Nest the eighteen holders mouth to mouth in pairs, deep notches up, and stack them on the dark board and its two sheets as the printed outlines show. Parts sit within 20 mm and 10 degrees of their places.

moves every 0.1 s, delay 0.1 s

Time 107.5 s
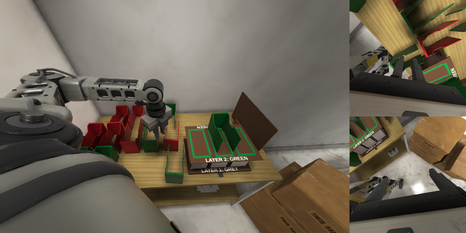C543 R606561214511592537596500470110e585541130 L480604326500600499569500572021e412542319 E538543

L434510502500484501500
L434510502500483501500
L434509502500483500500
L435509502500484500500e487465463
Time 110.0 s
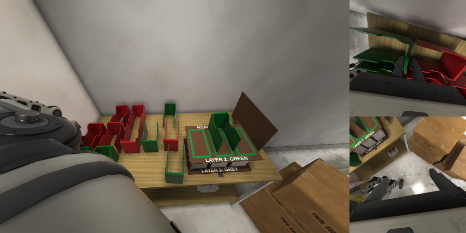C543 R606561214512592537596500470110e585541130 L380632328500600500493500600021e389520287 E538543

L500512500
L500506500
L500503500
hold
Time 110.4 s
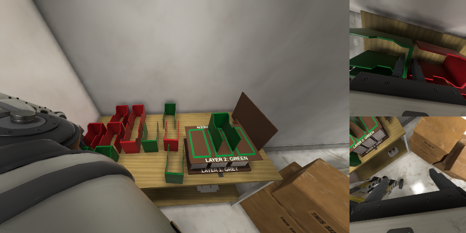C543 R606561214512592537595500470110e585541130 L380637328500600500494500600021e389522289 E538543

hold
L500500499500500499479
hold
hold
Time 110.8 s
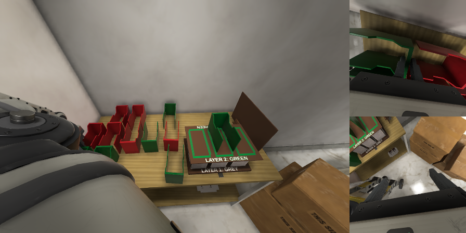C543 R606561214512592537595500470110e585541130 L380637328500600500494500600008e389522289 E538543

hold
hold
hold
L500488500
L500474500
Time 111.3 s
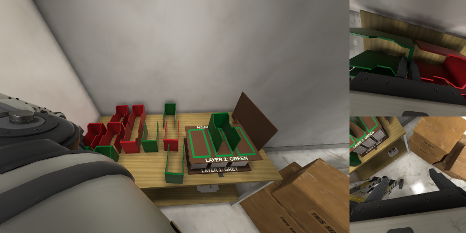C543 R606561214512592537595500470110e585541130 L380636328500600500494500600008e389522289 E538543

L500460500
L500451500
L500447500
L503447500e502474472
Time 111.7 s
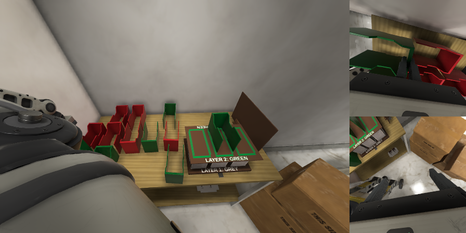C543 R606561214512592537595500470110e585541130 L380615328500600500494500600008e389509278 E538543

L517451501500506500500e504477476
L533457501500513500500
L549470501500522500500
L558482501500529500500
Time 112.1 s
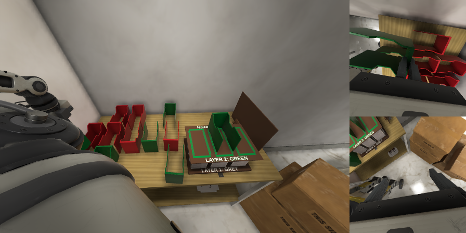C543 R606560214512592537595500470110e585541130 L389598328500600500507500600008e390501270 E538543

L562488502500531500500
L563489502499532499500
L563489502499532499500
L562488502500532499500
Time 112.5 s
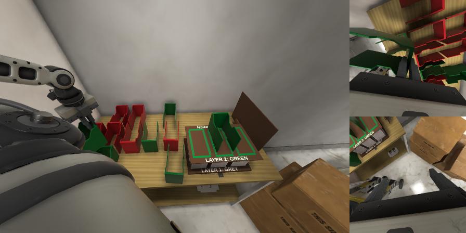C543 R606560214512592537595500470110e585541130 L416592329500600500552500585008e392498272 E538543

L562488502500531500500e499514526
L562488502500531500500
L562488502500532499500
L562489501499532499500
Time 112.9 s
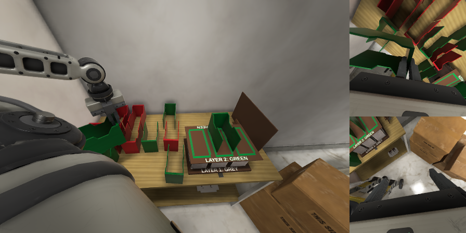C543 R606561214512592537595500470110e585541130 L443588329499600500586500552008e393503284 E538543

L563488500500531500500
L562488499500531500500
L558489497500529500500
L554490496500527499500e545567547
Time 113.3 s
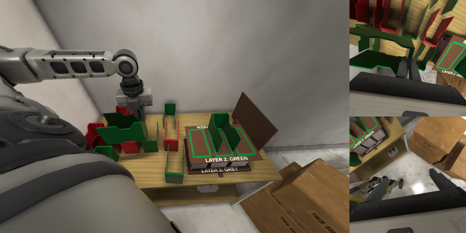C543 R606561214512592537595500470110e585541130 L470583329499600500600501507008e399523306 E538543

L555489495500527499500e555551542
L559488494500530500500e564528540
L562488492500531500500e566507535
L562488491500531500500e564490528
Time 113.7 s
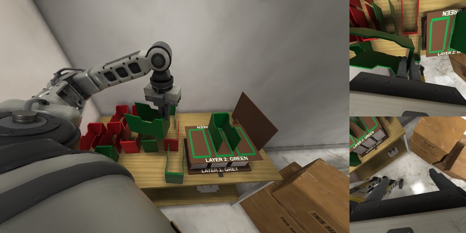C543 R606561214512592537595500470110e585541130 L497577326500600500591500459008e429545328 E538543

L562488490500532500500e562478522
L562488489500534500500e560470516
Re501501501 L562487488500535499500e558466509
L561487487500536499500e558473503
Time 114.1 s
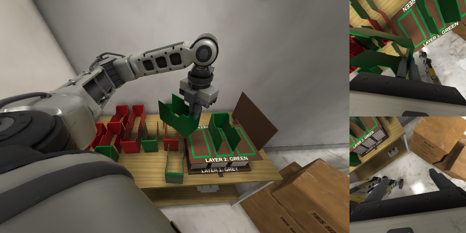C543 R606560214512592537595500470110e585541130 L524572322499600500560501420008e456534335 E538543

L560488487500535499500e558482496
L559490487499534499500
L553494488499528500500
L544499490500520499500
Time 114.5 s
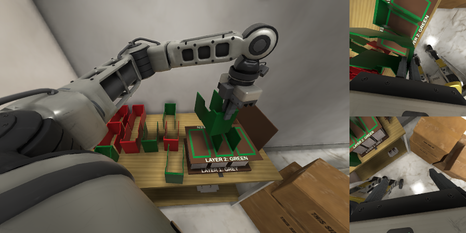C543 R606561214512592537595500470110e585541130 L548568316499600500515500401008e480528332 E538543

L530504493500511499500
L515508497
L505508500
L501504500500500499500
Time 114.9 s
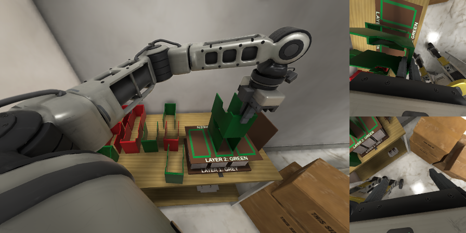C543 R606561214512592537595500470110e585541130 L557570314499600500505500400008e488529329 E538543

L501501499
hold
L500500500
hold
hold
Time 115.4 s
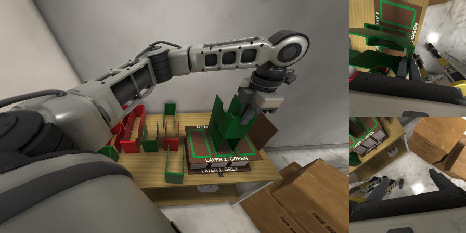C543 R606561214512592537595500470110e585541130 L557571314500600500505500400008e488530329 E538543

L501502499501499500500
L501506499
L501514498501499500500
L500522499
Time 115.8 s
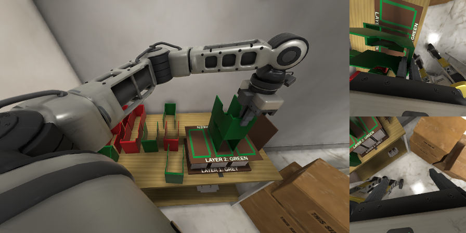C543 R606561214512592537595500470110e585541130 L557573314500600501506501400008e488530329 E538543

L500529500
L500534501
L500537500
L500537500
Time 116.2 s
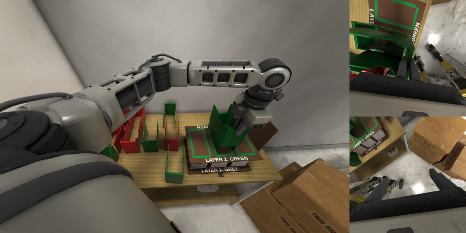C543 R606561214512592537595500470110e585541130 L557588314500600501507501400008e487539329 E538543

L500535500e497514499
L500532500e500513498
L500525500e500511498
L500515500e500506499
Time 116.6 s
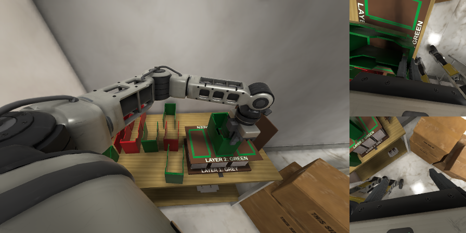C543 R606561214512592537595500470110e585541130 L557601314500600501507501400008e487544328 E538543

L500507500
L500503500501500500511
L500502500
L500502500500500500500
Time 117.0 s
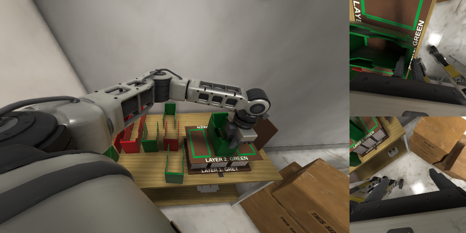C543 R606560214512592537595500470110e585541130 L557604314500600502507502400019e487545328 E538543

hold
hold
L500497500
L500483500
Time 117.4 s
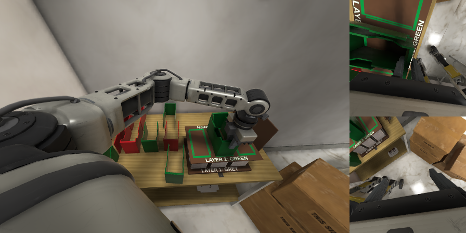C543 R606560214512592537595500470110e585541130 L557604314500600501507501400019e487545328 E538543

L498469502500501500497
L486467513500507500500
L473474526500513500500
L463489536499520500500
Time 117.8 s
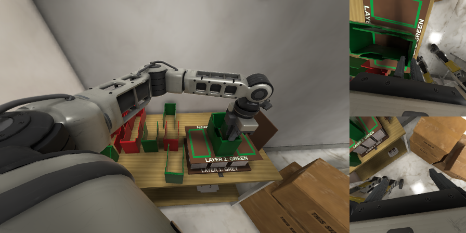C543 R606561214511592538596500470110e585541130 L553593318500600502500502400016e484541330 E538543

L458503540500526501500
L456512541500528501500e453498508
L456515541500529500500
L457517541500529500500
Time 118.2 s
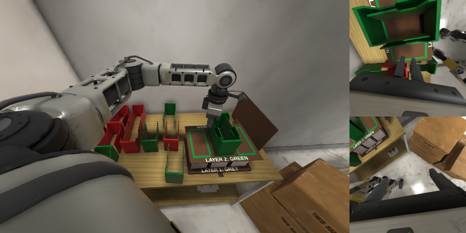C543 R606560214511592537596500470110e585540130 L535594335500600501463501407016e466539335 E538543

L457518540500529501500
L457519540500530501500
L457520540500530501500
L458520540500530500500e474500495
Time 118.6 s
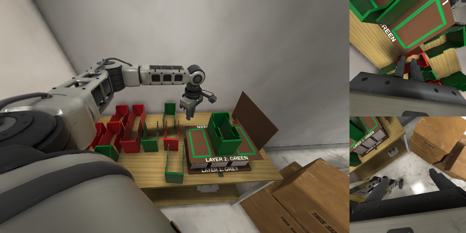C543 R606560214512592538596500470110e586541130 L514603355500600500424500436016e446541334 E538543

L458520540500530500500
L458519540500530500500
L458520540500529500500
L460519539501529500500
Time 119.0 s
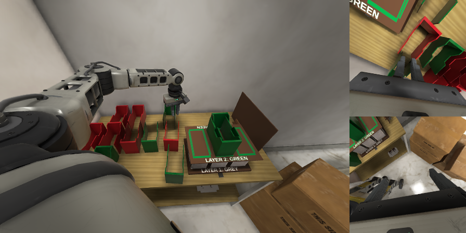C543 R606561214512592537595500470110e585541130 L496612372500600500403500474016e438543332 E538543

L462520536501527500500
L469521529500519500500
L478520521500511500500
L488516512501505500500
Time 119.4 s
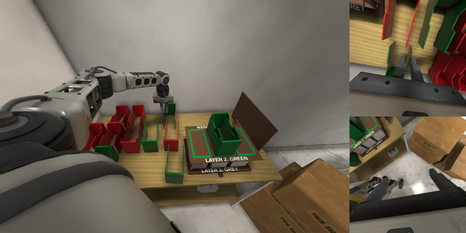C543 R606561214512592537595500470110e585541130 L483620384500600499400500501016e438545331 E538543

L495511505501502500500
L499506502
L500503501
L500502500
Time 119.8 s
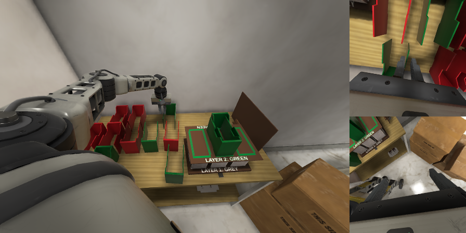C543 R606561214512592537595500470110e585541130 L481625386501600500400501504016e440548331 E538543

hold
hold
hold
L500511501500500501500
L499523501
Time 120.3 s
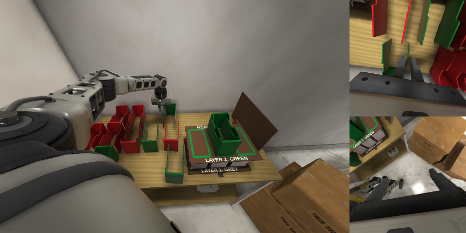C543 R606561214512592537595500470110e585541130 L481625386500600500400500504016e440548331 E538543

L500529500e512511500
L500527500e512510500
L500520500
L500512500
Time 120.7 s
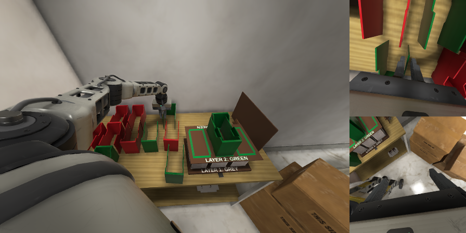C543 R606561214512592537595500470110e585541130 L481637386500600500400500504016e445553331 E538543

L500506501
L500503500
hold
hold
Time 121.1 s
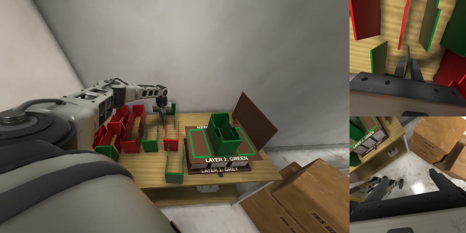C543 R606561214512592537595500470110e585541130 L481639387500600500400500504016e446554331 E538543

hold
L500500500500500500484
hold
hold
hold
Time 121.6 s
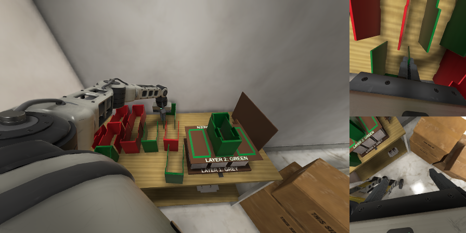C543 R606561214512592537595500470110e585541130 L481639387500600500400500504003e446554331 E538543

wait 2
L500485500
L500470501
L501457502
L501451500
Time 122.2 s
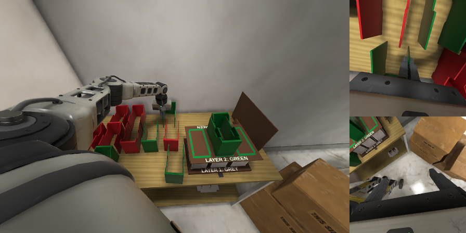C543 R606561214512592537595500470110e585541130 L481631387499600500400499504003e442549331 E538543

L500448500
L501448500
L509450495e492479501
L518453489e496480501
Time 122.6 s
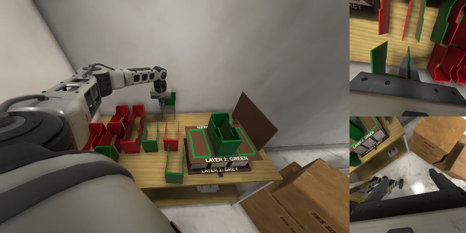C543 R606561214512592537595500470110e585541130 L481609386499600500400499504003e436540332 E538543

L527460482500500500500
L534466478500499500500
L538470476
L540471475500499499500
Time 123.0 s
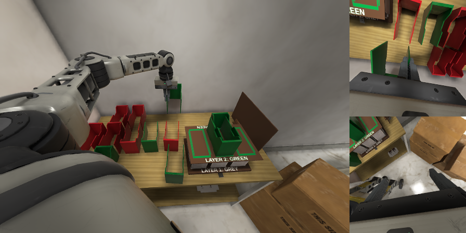C543 R606561214512592537595500470110e585541130 L492594379499600500400499503003e438536332 E538543

L539471475
L539472474500499500500e521489505
L541474474e526487504
L542478473500499499500
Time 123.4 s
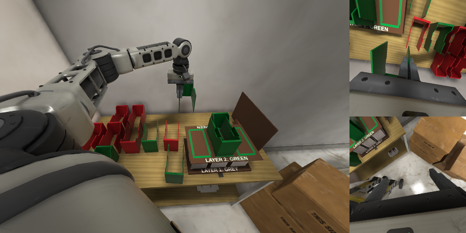C543 R606561214512592537595500470110e585541130 L509582368499600499400499502003e446532334 E538543

L543482472500499499500
L544487471501499500500
L545491471501499500500
L545494471500499499500
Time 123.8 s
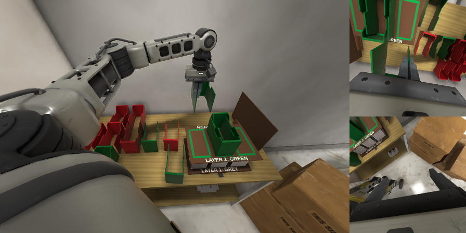C543 R606561214512592537595500470110e585541130 L527574356499600499400499500003e459529335 E538543

L545496471500498499500e538495494
Re500501500 L545498470e540494492
L546499470501499499500e541496489
Re498498498 L546500470501499499500
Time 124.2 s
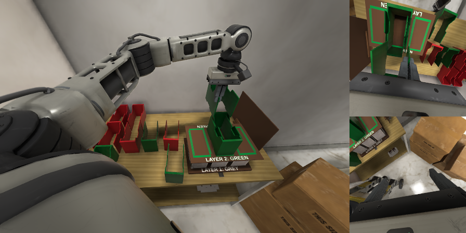C543 R606560214512592537595500470110e585541130 L549572342499600499400499498003e481527331 E538543

L545502471501498500500
L544504471
L540518474500499499500
L534528479
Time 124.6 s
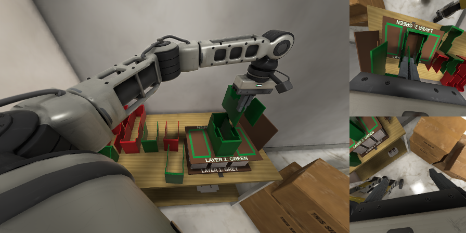C543 R606561214512592537595500470110e585541130 L566573330499600499400499496003e495526325 E538543

L521535486
L511535493
L504526498
L501516500
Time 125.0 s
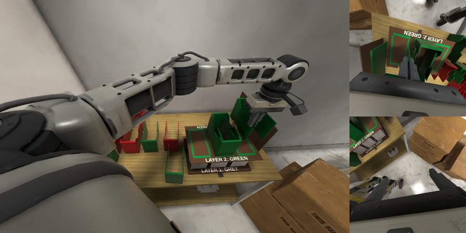C543 R606561214512592537595500470110e585541130 L576587324500600499400499495003e505534319 E538543

L499507500
L499503500
hold
L500500501501500500500
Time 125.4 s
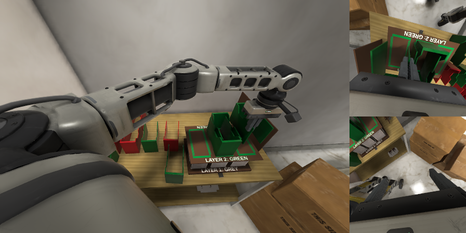C543 R606561214512592537595500470110e585541130 L576592323500600499400500495003e505536319 E538543

hold
L501499500
hold
hold
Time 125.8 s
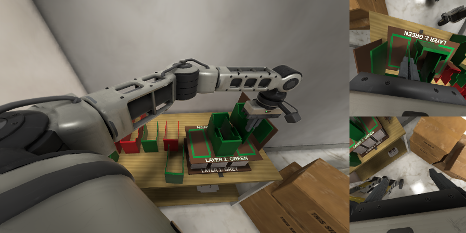C543 R606561214512592537595500470110e585541130 L577592324499600499400499495003e505536318 E538543

L501503500501500499500
L501508499501499499500
L500515499
L500521500
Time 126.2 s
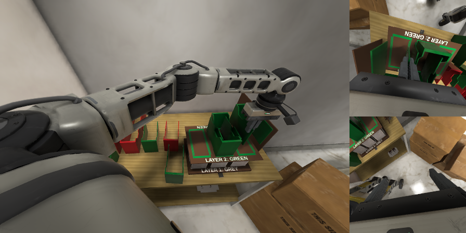C543 R606561214512592537595500470110e585541130 L577594323500600500400500494003e505537318 E538543

L501524500
L500523500
L500516500
L500509500
